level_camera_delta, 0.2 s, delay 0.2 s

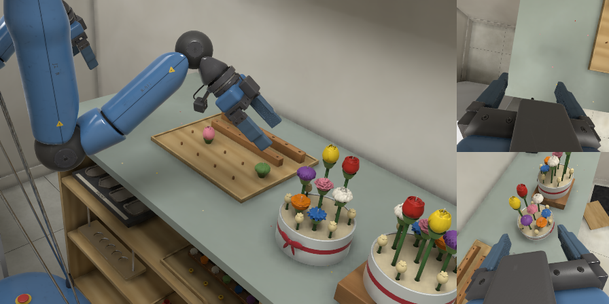R 124 486 899, 73 65 -20, -27 0 -96, 94. L -377 545 1374, 27 91 31, 69 4 -72, 94. Base. Camera 739, 4 52 86, 100 -8 0

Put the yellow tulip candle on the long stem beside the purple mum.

R497501499500500500500 L501500500 B500500500
